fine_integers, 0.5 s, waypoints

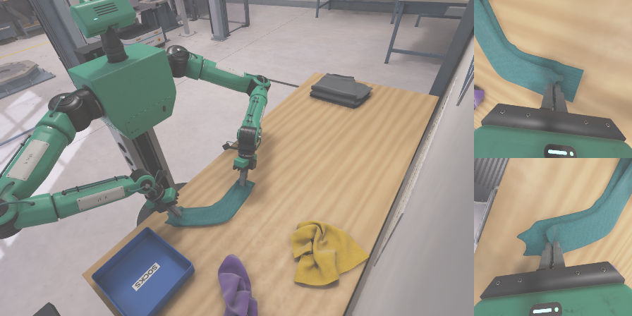R 448 -187 837, 26 23 -94, 71 62 34, 3. L 554 90 836, 6 -35 -93, -12 93 -36, 3. Base. Camera 1081 -445 1646, -53 52 -67, 76 64 -10
44818,-18656,83697,12208,26966,4753,331,55429,8957,83630,-2012,30480,-5656,333,0,0,0

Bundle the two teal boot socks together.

44140,-18402,82888,12167,26913,4895,32,54772,9214,82778,-2007,30391,-5968,161,6,-19,5
